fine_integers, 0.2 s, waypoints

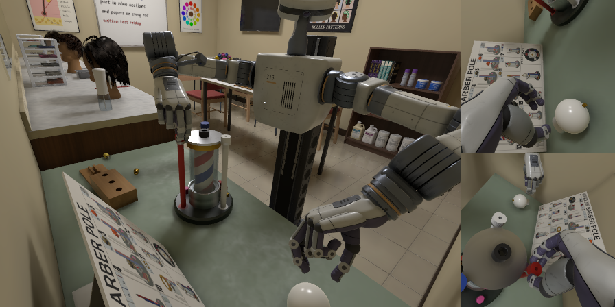R 589 -9 248, 1 0 -100, 38 92 0, 17, tips 15 30 124, 24 61 126, 6 63 125, -10 40 62, -21 39 57. L 618 391 135, 36 13 -92, -33 94 1, 33, tips 15 -23 124, 23 -71 125, 6 -71 125, -10 -40 66, -21 -39 59. Base. Camera 932 446 470, -69 -58 -44, -66 75 5
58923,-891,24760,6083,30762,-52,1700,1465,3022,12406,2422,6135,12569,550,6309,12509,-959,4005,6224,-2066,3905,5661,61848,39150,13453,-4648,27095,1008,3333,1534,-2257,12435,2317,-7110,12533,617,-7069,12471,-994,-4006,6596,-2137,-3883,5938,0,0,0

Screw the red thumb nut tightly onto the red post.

59043,-910,24821,10721,29475,-77,177,1641,4452,12015,2249,5299,12270,539,5528,12233,-961,4008,5948,-2018,4004,5429,61850,39154,13420,-4648,27098,1021,3361,1570,-2231,12430,2320,-7109,12531,615,-7063,12474,-998,-4011,6613,-2107,-3897,5853,1,3,0
